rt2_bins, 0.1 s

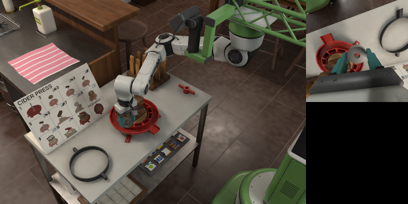R 631 402 169, 0 1 -100, 12 99 1, 56. Base. Camera -80 1005 1172, 49 -54 -69, -74 -67 0

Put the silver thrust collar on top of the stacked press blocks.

0 136 116 146 128 128 128 131 128 128 128
